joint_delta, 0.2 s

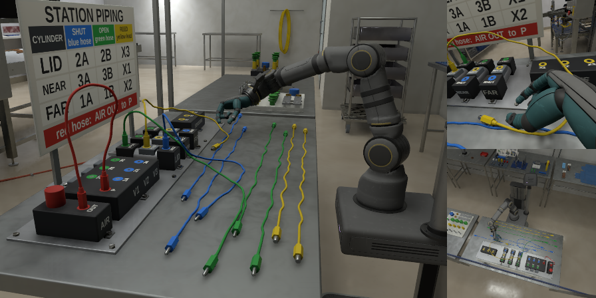R joints 28 12 3 101 68 57 -30, 534 -22 62, 10 81 -58, 99 -16 -5, 11, tips 13 23 104, 13 56 105, 6 37 62. Torso joints 350. Base. Camera 296 1127 357, 20 -93 -31, -98 -21 0

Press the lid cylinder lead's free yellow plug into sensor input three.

R501509501514513489475499t500500500i500500500m500500500
